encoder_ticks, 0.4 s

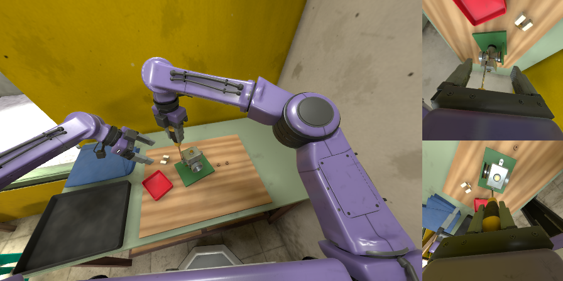R joints 115 -3 82 64 -26 -114 -43, 487 97 277, 0 0 -100, -54 -84 0, 30. L joints 107 73 74 110 -33 -73 -34, 488 212 198, 9 -64 -76, 99 15 0, 85. Torso joints 683. Base. Camera 130 -5 638, 67 -4 -74, -7 -100 0
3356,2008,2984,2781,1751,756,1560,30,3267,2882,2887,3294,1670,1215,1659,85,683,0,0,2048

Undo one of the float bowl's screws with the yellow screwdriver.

3465,1972,2826,2770,1874,865,2157,0,3267,2882,2887,3295,1670,1215,1658,85,683,0,0,2048
